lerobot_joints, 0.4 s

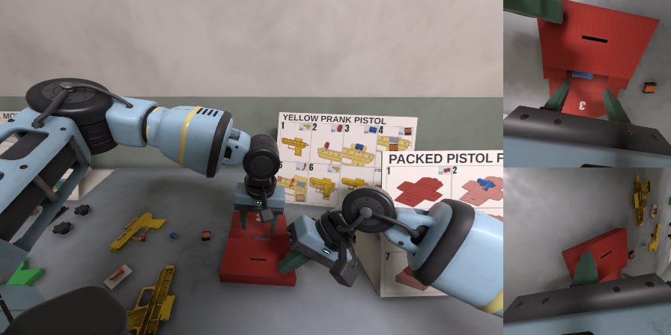R joints 118 15 -87 92 -70 67 -134, 443 88 847, -30 50 -81, -34 74 58, 0. L joints -33 143 63 107 103 -74 85, 509 185 851, 2 2 -100, -37 93 1, 61. Torso joints 308. Base. Camera 222 44 1230, 74 41 -53, 49 -87 0
{"right_j1.pos": 117.5, "right_j2.pos": 15.0, "right_j3.pos": -86.8, "right_j4.pos": 92.4, "right_j5.pos": -69.7, "right_j6.pos": 66.8, "right_j7.pos": -133.9, "right_grip.pos": 0, "left_j1.pos": -33.2, "left_j2.pos": 143.0, "left_j3.pos": 62.8, "left_j4.pos": 106.6, "left_j5.pos": 103.2, "left_j6.pos": -73.7, "left_j7.pos": 85.3, "left_grip.pos": 56, "t1.pos": 308.2, "forward.pos": 0.0, "left.pos": 0.0, "turn_left.pos": 0.0}

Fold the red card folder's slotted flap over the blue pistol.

{"right_j1.pos": 116.6, "right_j2.pos": 15.1, "right_j3.pos": -87.5, "right_j4.pos": 92.6, "right_j5.pos": -70.6, "right_j6.pos": 66.1, "right_j7.pos": -134.1, "right_grip.pos": 0, "left_j1.pos": -34.4, "left_j2.pos": 144.6, "left_j3.pos": 62.2, "left_j4.pos": 98.1, "left_j5.pos": 97.1, "left_j6.pos": -73.8, "left_j7.pos": 67.4, "left_grip.pos": 0, "t1.pos": 307.9, "forward.pos": -0.1, "left.pos": -0.2, "turn_left.pos": 0.0}
